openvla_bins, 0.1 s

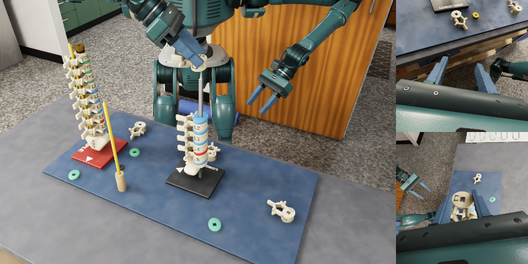R 1 -167 705, 71 61 35, -13 61 -78, 40. L 196 -86 1069, -61 78 13, -52 -52 67, 55. Base. Camera 701, 0 -79 -61

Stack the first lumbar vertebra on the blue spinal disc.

128 132 130 128 128 128 74 128 128 128 128 128 128 128 128 128 128
